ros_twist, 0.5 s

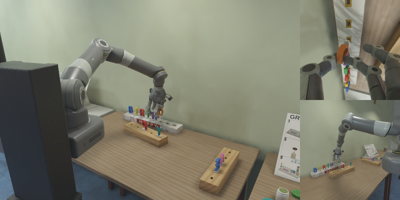R 781 -64 130, 26 15 -95, -94 25 -22, 6, tips 0 -36 177, 30 39 178, 0 -7 169, -30 38 178. Camera -528 -602 680, 86 39 -32, 41 -91 -2

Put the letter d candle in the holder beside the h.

twist: {linear: {x: 0.011, y: 0.001, z: -0.025}, angular: {x: 0.00, y: 0.01, z: 0.01}}
gripper: {position: 0.000}
thumb: {thumb_x: 0.000, thumb_y: 0.013, thumb_z: -0.006}
index: {index_x: 0.000, index_y: 0.000, index_z: 0.000}
middle: {middle_x: 0.000, middle_y: 0.000, middle_z: 0.000}
ring: {ring_x: 0.000, ring_y: 0.000, ring_z: 0.000}
